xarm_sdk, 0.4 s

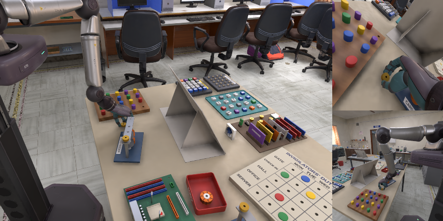R 409 192 18, 0 0 -100, 91 40 0, 21, tips 15 27 124, 24 63 126, 6 63 125, -10 40 65, -21 40 58. Camera 604 -729 749, 1 82 -57, 100 1 4
arm.set_servo_cartesian([409.4, 191.5, 17.8, 180.0, 0.2, 113.8])
arm.set_gripper_position(182)
arm.move_thumb(15.0, 27.3, 124.3)
arm.move_index(23.9, 62.7, 125.7)
arm.move_middle(6.2, 63.2, 125.0)
arm.move_ring(-9.6, 40.1, 64.5)
arm.move_little(-21.0, 39.5, 58.0)

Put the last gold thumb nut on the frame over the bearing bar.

arm.set_servo_cartesian([409.6, 191.7, 42.9, 180.0, 0.2, 113.9])
arm.set_gripper_position(49)
arm.move_thumb(15.9, 37.5, 121.6)
arm.move_index(22.9, 55.7, 123.7)
arm.move_middle(6.2, 58.9, 123.5)
arm.move_ring(-9.5, 39.9, 60.0)
arm.move_little(-21.0, 39.5, 55.0)
